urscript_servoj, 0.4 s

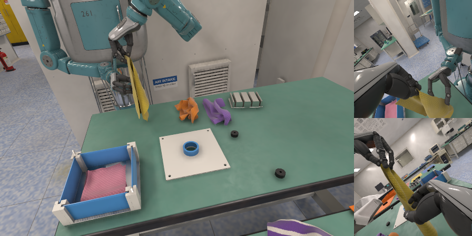R joints 4 11 -65 94 101 37 -7, 347 109 163, 41 90 -17, 91 -42 0, 18, tips 16 29 124, 21 63 125, 4 60 125. L joints 43 27 -32 107 79 -97 -26, 386 100 292, -17 -2 -98, -10 99 0, 0, tips 12 -42 124, 25 -45 124, 2 -49 126. Torso joints 436. Base. Camera 1102 175 503, -81 10 -57, 18 98 -8
servoj([0.0615, 0.1902, -1.1404, 1.6444, 1.7640, 0.6478, -0.1281]) # right
rq_move(207) # right
set_thumb([0.016, 0.029, 0.124]) # right
set_index([0.021, 0.063, 0.125]) # right
set_middle([0.004, 0.060, 0.125]) # right
servoj([0.7560, 0.4653, -0.5531, 1.8636, 1.3854, -1.6966, -0.4467]) # left
rq_move(255) # left
set_thumb([0.012, -0.042, 0.124]) # left
set_index([0.025, -0.045, 0.124]) # left
set_middle([0.002, -0.049, 0.126]) # left
set_torso([0.436])
set_base([0.000, 0.000, 0.0000])

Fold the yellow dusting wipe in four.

servoj([0.0660, 0.1930, -1.1363, 1.6437, 1.7695, 0.6429, -0.1279]) # right
rq_move(240) # right
set_thumb([0.015, 0.035, 0.124]) # right
set_index([0.021, 0.057, 0.125]) # right
set_middle([0.004, 0.052, 0.126]) # right
set_thumb([0.018, -0.061, 0.117]) # left
set_index([0.020, -0.036, 0.120]) # left
set_middle([0.004, -0.040, 0.122]) # left
